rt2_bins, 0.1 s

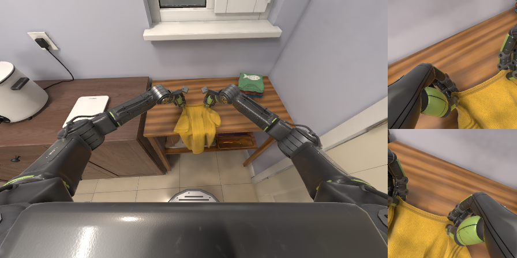R 609 -67 36, 0 33 -94, 100 2 0, 0, tips 16 44 122, 22 56 125, 4 56 124, -13 52 122, -27 54 109. L 610 59 38, 1 -34 -94, -100 0 -1, 0, tips 16 -43 122, 21 -56 124, 4 -56 125, -12 -53 122, -28 -55 109. Base. Head 0 57. Camera 94 0 597, 54 0 -84, 0 -100 0

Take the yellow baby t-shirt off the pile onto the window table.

0 132 128 128 128 128 128 255 128 128 128 128 128 128 128 128 128 128 128 128 128 128 128 132 128 128 128 128 128 255 128 128 128 128 128 128 128 128 128 128 128 128 128 128 128 128 128 128 128 128
